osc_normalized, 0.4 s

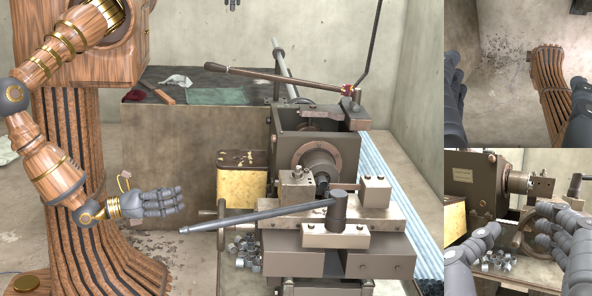R 296 -499 247, 97 18 16, 15 -97 19, 41, tips 0 -30 145, 23 29 146, 0 29 146, -23 29 146. L 435 370 606, 0 0 -100, 0 -100 0, 126, tips 0 76 145, 23 -74 147, 0 -74 147, -23 -74 147. Camera 418 -1772 924, 0 92 -39, 100 1 2

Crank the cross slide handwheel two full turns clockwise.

[0.087, 0.036, -0.267, 0.230, 0.221, -0.220, 0.33, 0.000, 0.000, 0.000, 0.000, 0.000, 0.000, 0.000, 0.000, 0.000, 0.000, 0.000, 0.000, 0.000, 0.000, 0.000, 0.000, 0.000, 0.000, -1.00, 0.000, 0.000, 0.000, 0.000, 0.000, 0.000, 0.000, 0.000, 0.000, 0.000, 0.000, 0.000]
